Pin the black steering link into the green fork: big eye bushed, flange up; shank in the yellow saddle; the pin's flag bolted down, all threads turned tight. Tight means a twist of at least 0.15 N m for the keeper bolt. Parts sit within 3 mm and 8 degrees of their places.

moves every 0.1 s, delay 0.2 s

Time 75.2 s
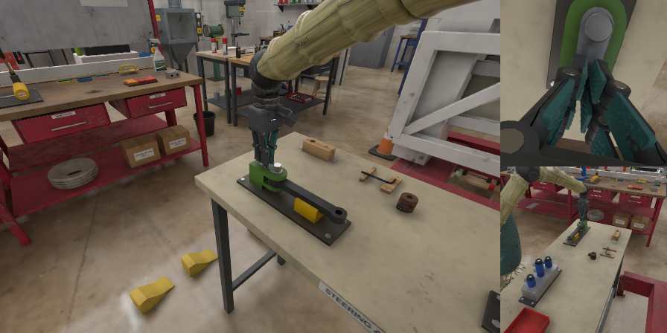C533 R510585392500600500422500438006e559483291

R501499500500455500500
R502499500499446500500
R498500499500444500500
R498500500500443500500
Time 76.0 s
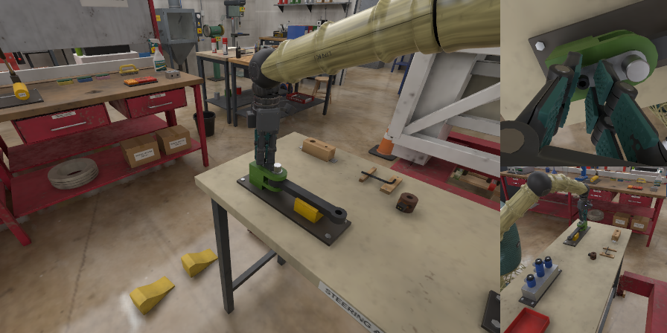C533 R510585392500600500526500403016e581496300

R500501500499445500500
R499501500500448500500
R499500500500451500500e513517507
R500500500500451500500e509512505
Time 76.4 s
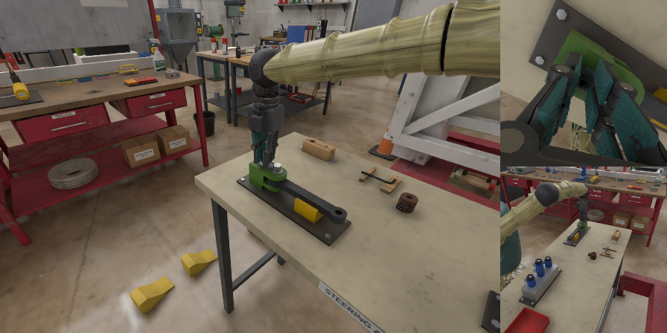C533 R510585392500600500589500454016e591506305

R500500500500448500500
R499501499499446500500
R500501500499446500500
R500500500500446500500
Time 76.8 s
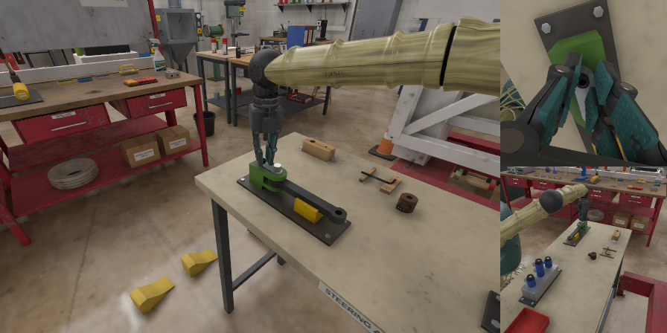C533 R510585392500600500596500528016e596514308

R500500500500446500500
R500500500500447500500
R499500500499447500500
R499500499499447500500
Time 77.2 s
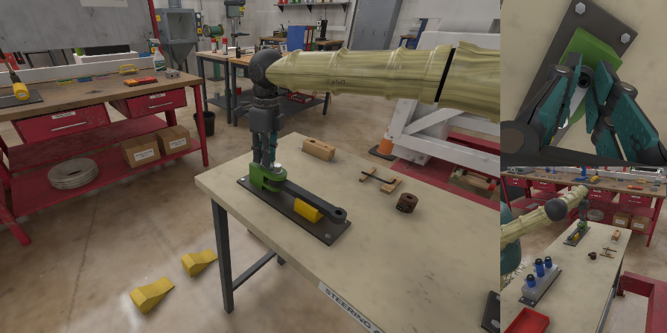C533 R510585392500600500546500589016e601523312

R499501500500447500500
R500501500500446500500
R500501500500446500500
R499499500500447500500
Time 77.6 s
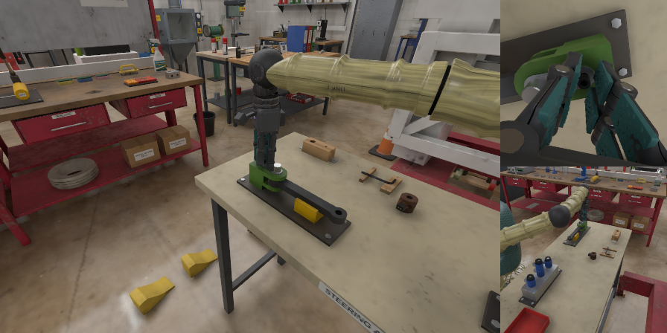C533 R510585392500600500470500595016e603531315

R499500500500447500500
R499500500500447500500
R500500500499447500500
R500500499500447500500
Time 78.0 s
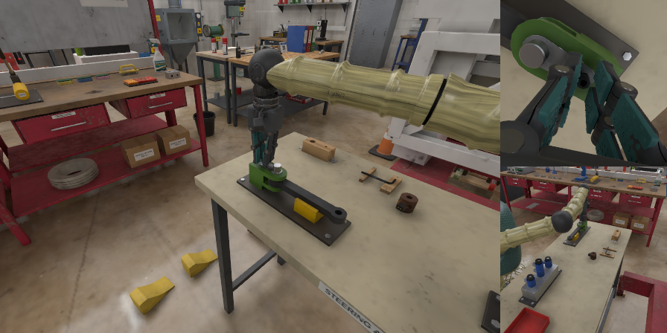C533 R510585392500600500410500544016e605538318

R499500499500446500500
R500500500500447500500
R500500500500462500500
R500501500
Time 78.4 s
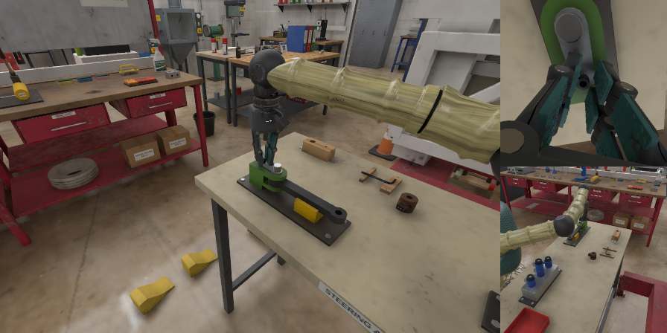C533 R510585392500600500406500467016e605544319

R499499500500497500500
R499499500
R500500500
hold
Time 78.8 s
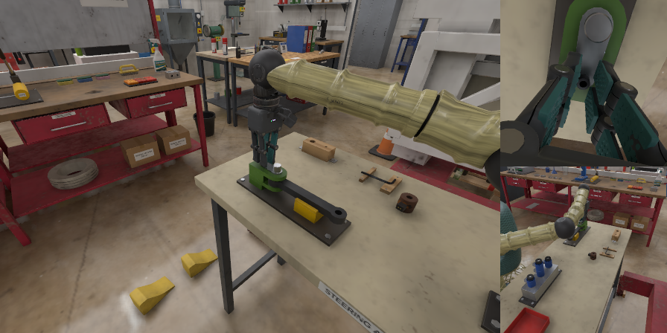C533 R510585392500600500422499437016e605546320

hold
R499500500500522499484
R500500500500544499500
R500499500500553500500
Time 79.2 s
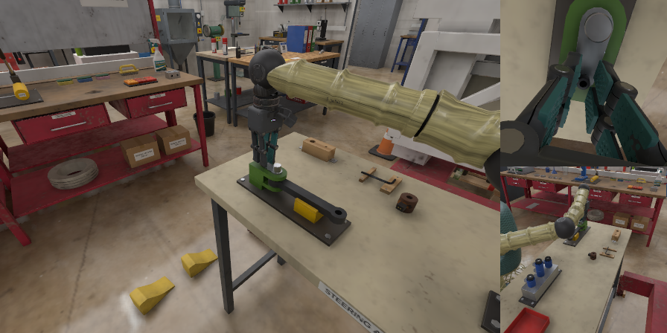C533 R510585392500600500422499438016e605546320

R500499500500554500500
R500499500500554500500
R500499500500553500500
R500499500501553500500
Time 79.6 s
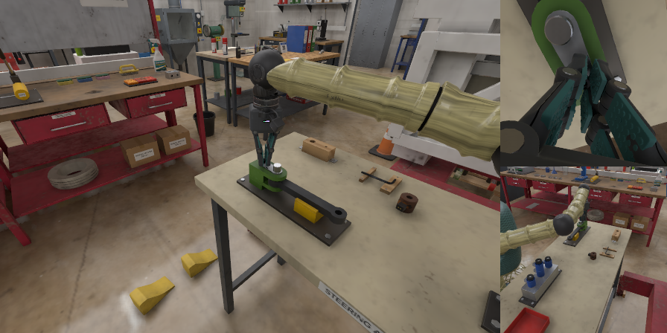C533 R510585392500600499400500504006e605541319

R500499500500553499500e498486495
R500499500500553499500
R500499500500554500500
R500499500500554500500
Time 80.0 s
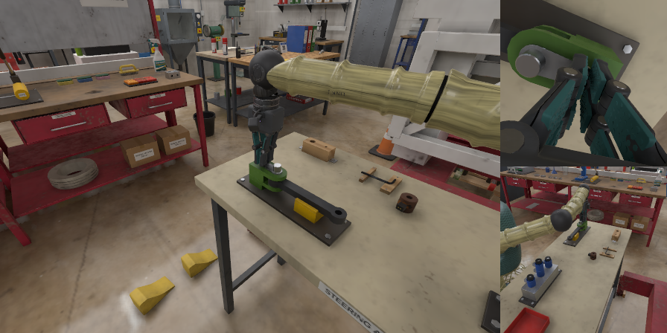C533 R510586392500600500433500574005e604535317

R500499500500553499500
R500499500500553499500
R500499500500554499500
R500499500500554499500
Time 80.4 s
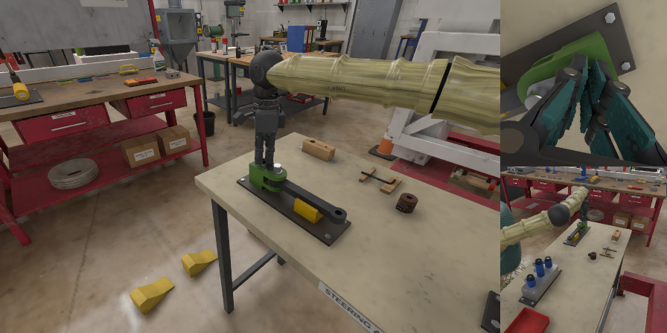C533 R510586392499600499507501600005e602528314

R500499500500553499500
R500499500500553499500
R500499500500555499500
R500498500500556499500
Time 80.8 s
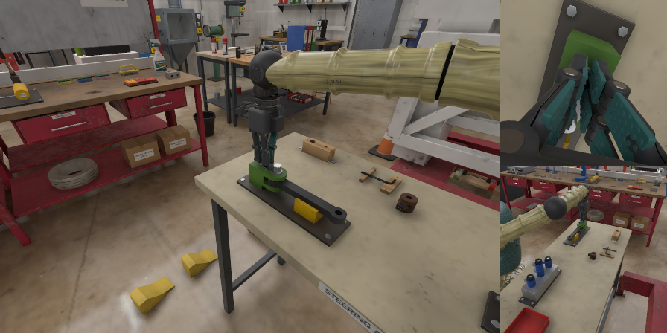C533 R510586392499600499576501565005e599519311

R500498500500556499500
R500498500500556499500
R500498500500556499500
R501498500500556499500
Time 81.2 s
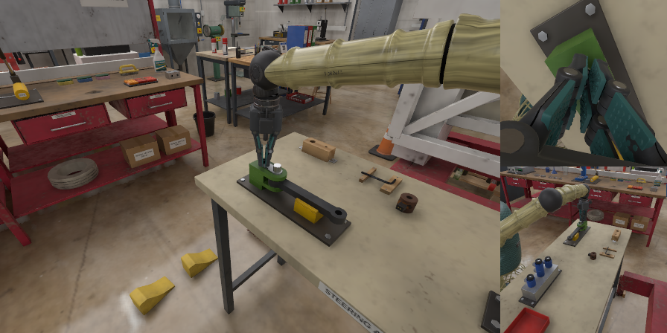C533 R510586392499600500599501488005e594510307

R501498500500555499500
R501498500500555499500
R501498500500556499500e471475486
R501498500500556499500
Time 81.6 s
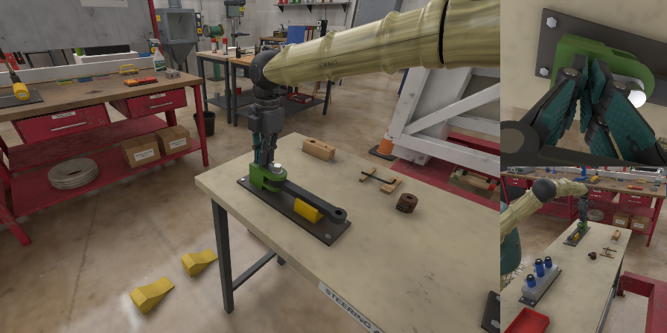C533 R510586392499600500557500418005e586500302

R501498500500556499500
R501498500500556499500
R501497500500556499500
R501497500500549499500
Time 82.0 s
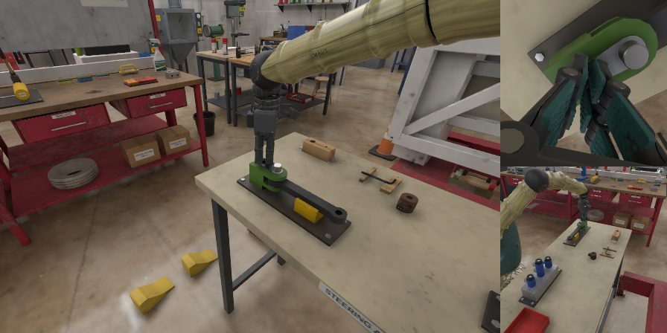C533 R510586392499600500478500403005e574490296

R501497500500528499500
R501497500500509499500
hold
hold
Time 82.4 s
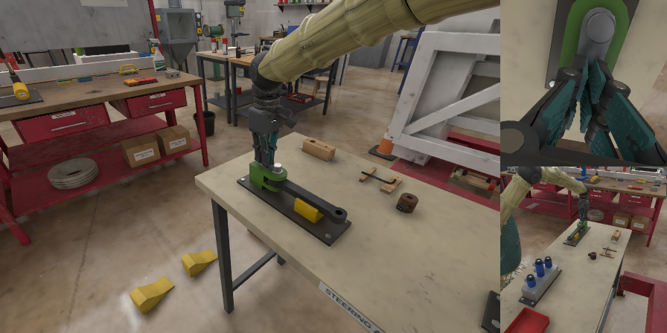C533 R510586392499600500423499437005e563485292

R501497500500476499510e512505504
R501497500500453499500
R501498500499444500500
R500501500499444500500
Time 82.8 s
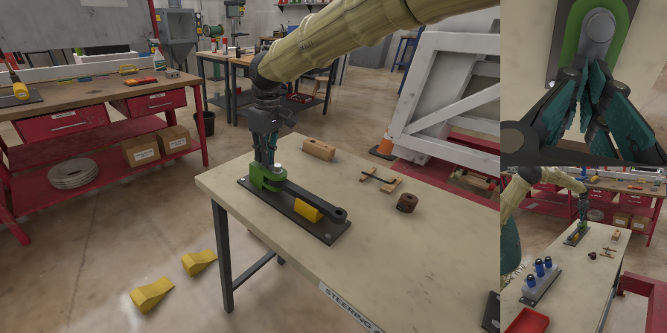C533 R510586392500600500430500428007e564485293

R499502500500444500500
R499501500500444500500
R500500499500444500500e525521512
R500500500500444501500
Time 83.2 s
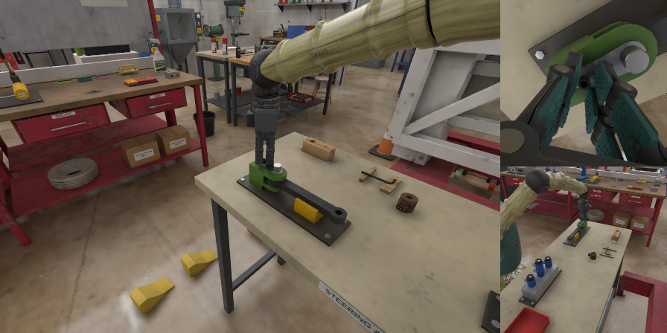C533 R510585392500600500506500400016e578494298

R499500500500444501500
R500501500500444500500
R499501500500444500500
R499500500500444500500
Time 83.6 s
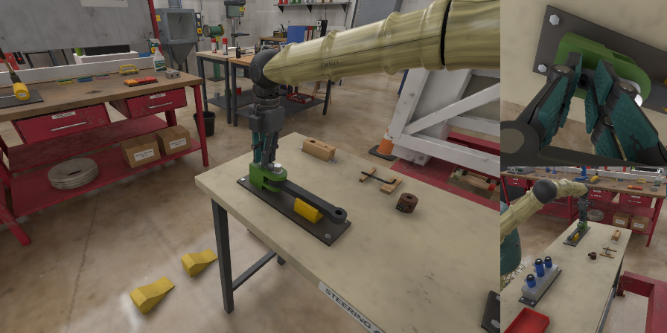C533 R510585392500600500579500438016e589503304

R500500500500444500500
R500501500500444500500
R499501500500445500500
R499500500500446500500
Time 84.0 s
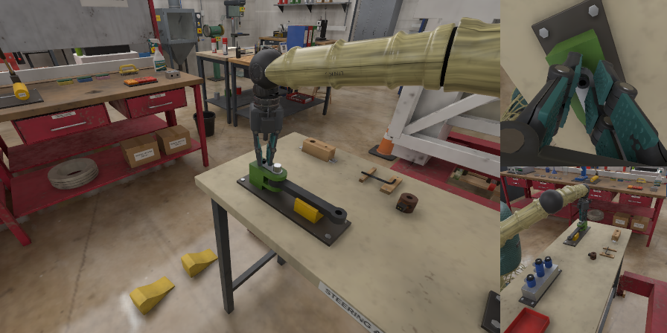C533 R510585392500600500599500517016e596514309

R500500499500447500500
R500500499500447500500
R500500500500447500500
R499500500500447499500
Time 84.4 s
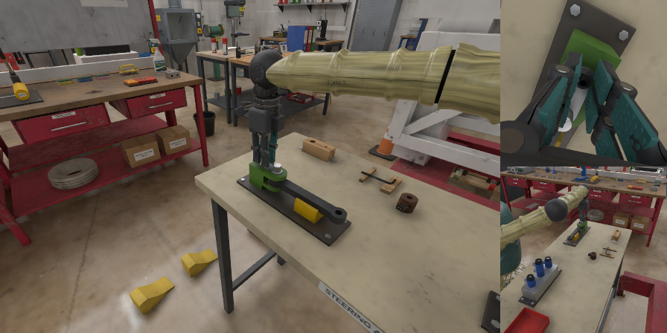C533 R510585392499600500555500584016e601523312

R499501500500447499500
R499500500499447500500
R500500500499447500500
R500500500500447500500
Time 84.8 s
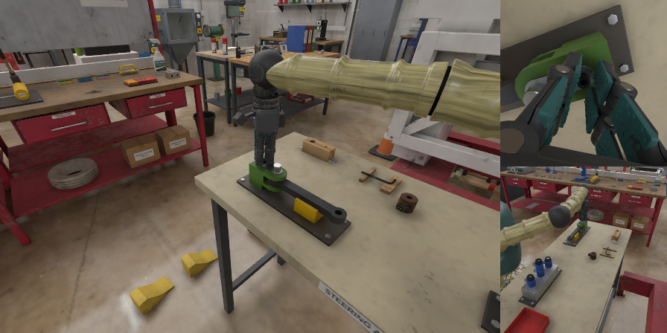C533 R510585392500600500479500598016e603531315

R499501499500447500500
R499500500500447500500
R500500500500446500500
R500500500500446500500
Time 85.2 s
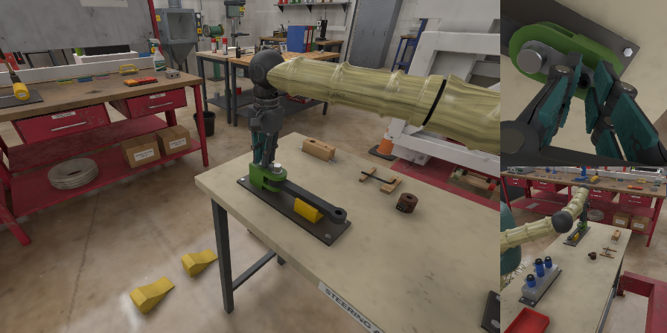C533 R510585392500600500415500553016e605538318

R500500500500447500500
R499500500500447500500
R499500500500453500500
R500500500500473500500
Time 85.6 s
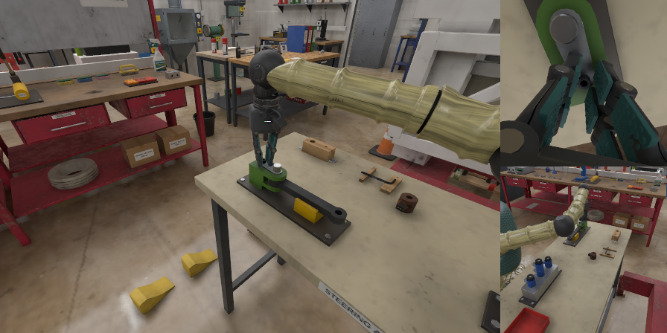C533 R510585392500600500403500476016e605544319

R500500500500492500500
hold
hold
R500500500500500500500
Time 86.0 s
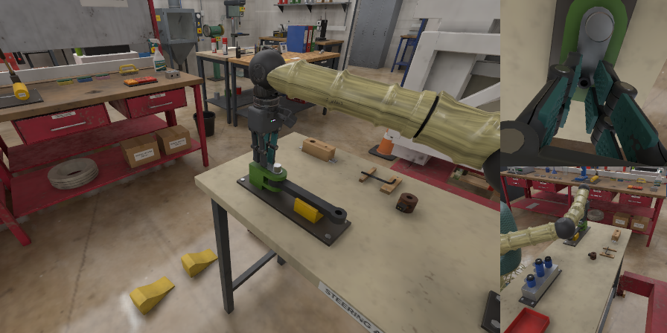C533 R510585392500600500422499438016e605547320

R500499499500500500484
R500499499500515500500
R499500500500537500500
R499500500500549500500
R500500500500552499500
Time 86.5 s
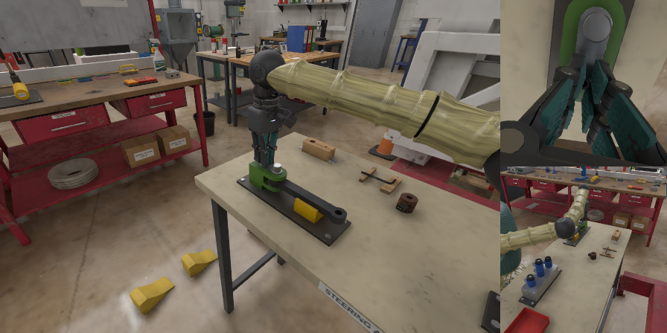C533 R510585392500600500417500444007e605546320

R500500500500553500500
R500500500500553500500
R500500500500552500500e498489497
R500500500500552499500
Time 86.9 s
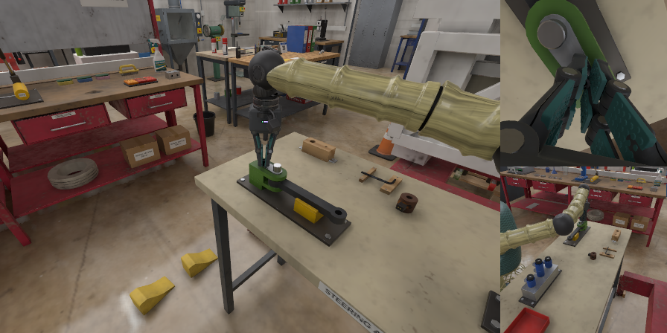C533 R510586392500600500401500517006e605541318

R500500500500553500500
R500500500500553500500
R500500500500552499500
R500500500500552499500
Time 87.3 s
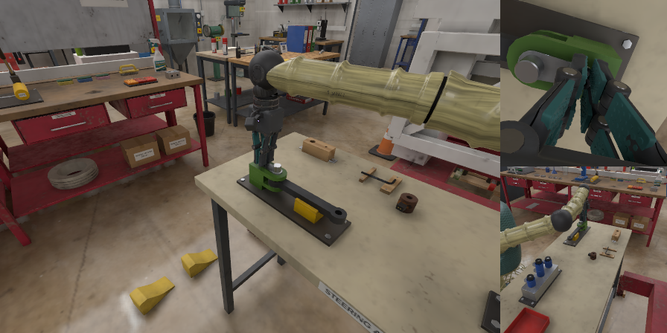C533 R510586392500600500442500581006e604535316

R500500500500553500500
R500500500500554500500
R500500500500555499500
R500500500500555499500
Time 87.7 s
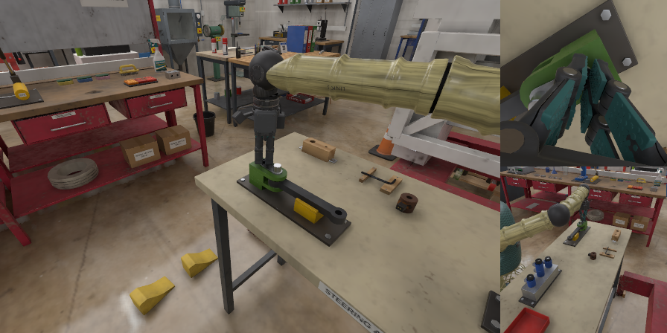C533 R510586392499600500517500599006e602528314

R500499500500555499500
R500499500500555499500
R500499500500555500500
R500499500500555500500
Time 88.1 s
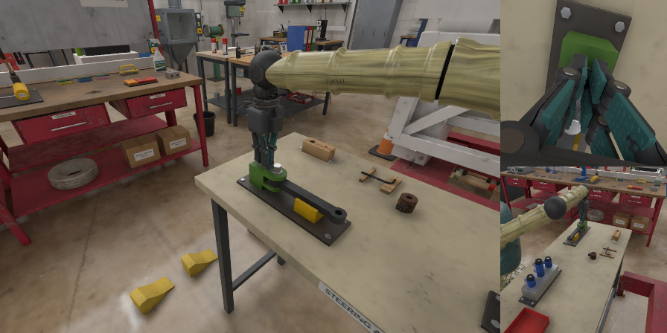C533 R510586392500600499584501555006e599519311

R500499500500554499500
R500499500500555499500
R500499500500556499500
R500499500500555499500
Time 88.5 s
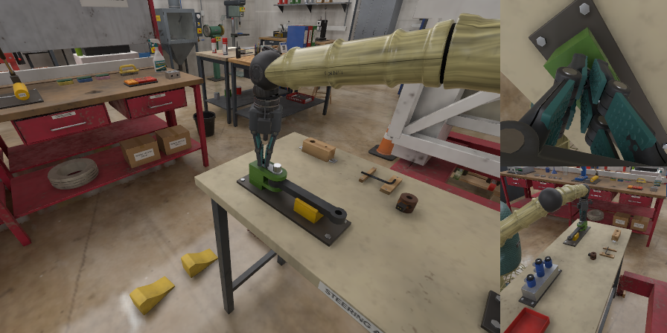C533 R510586392499600500597501477006e593510307

R501499500500555499500
R501499500500555499500
R501499500500555499500e471476486
R501499500500555499500
